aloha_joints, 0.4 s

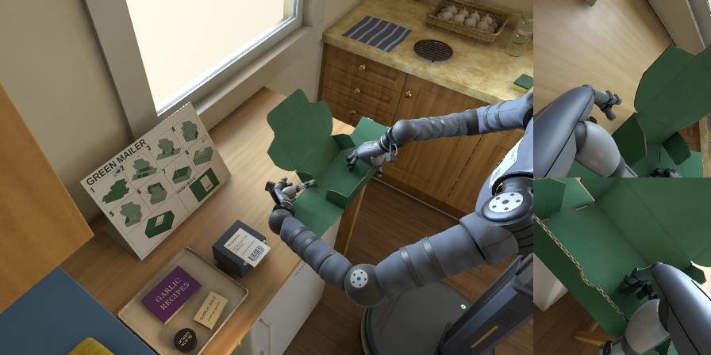R joints 32 28 -55 112 22 -84 46, 471 -72 913, -11 -2 -99, 97 23 -11, 82, tips 15 -3 124, 21 93 126, 4 95 125, -13 92 122, -27 91 108. L joints 46 42 -62 66 133 -43 30, 615 149 968, -12 -99 -9, -82 5 57, 96, tips 18 26 118, 21 -107 124, 5 -83 116, -10 -40 66, -23 -39 59. Torso joints 796. Base. Camera 210 882 1957, 38 -53 -76, -81 -58 0
[0.808, 0.730, -1.081, 1.147, 2.324, -0.744, 0.517, 1.00, 0.018, 0.026, 0.118, 0.021, -0.107, 0.124, 0.005, -0.083, 0.116, -0.010, -0.040, 0.066, -0.023, -0.039, 0.059, 0.562, 0.489, -0.959, 1.955, 0.376, -1.465, 0.801, 0.85, 0.015, -0.003, 0.124, 0.021, 0.093, 0.126, 0.004, 0.095, 0.125, -0.013, 0.092, 0.122, -0.027, 0.091, 0.108, 0.796, 0.000, 0.000, 0.000]

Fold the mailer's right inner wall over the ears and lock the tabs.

[0.835, 0.675, -1.122, 1.111, 2.336, -0.699, 0.570, 1.00, 0.017, 0.032, 0.114, 0.022, -0.108, 0.123, 0.005, -0.091, 0.122, -0.010, -0.040, 0.066, -0.022, -0.039, 0.060, 0.566, 0.482, -0.962, 1.930, 0.390, -1.473, 0.794, 0.87, 0.015, -0.002, 0.125, 0.021, 0.096, 0.126, 0.004, 0.096, 0.125, -0.013, 0.091, 0.122, -0.028, 0.093, 0.107, 0.796, 0.000, 0.000, 0.000]
